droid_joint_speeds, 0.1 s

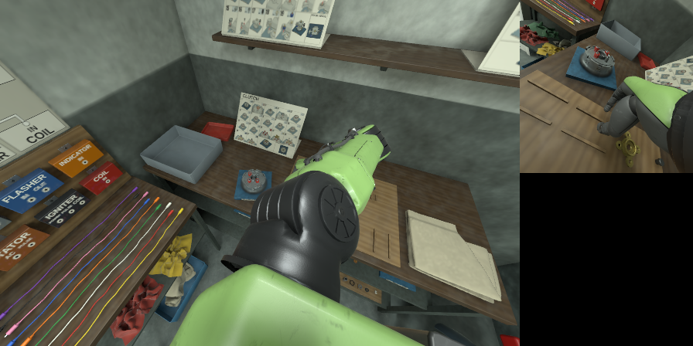R joints -56 65 50 45 68, 107 -633 83, -2 8 -100, 100 0 -2, 15, tips 15 26 124, 15 67 126, 7 44 74, -10 40 66. Torso joints 902. Base. Head -66 52. Camera 80 -69 800, 25 -56 -79, -91 -41 0

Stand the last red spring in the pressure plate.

[-0.07, -0.28, -0.45, 0.58, -0.39, 0.85, 0.000, 0.000, 0.000, 0.000, 0.000, 0.000, 0.000, 0.000, 0.000, 0.000, 0.000, 0.000, 0.002, 0.000, 0.000, 0.00, 0.00, 0.00]
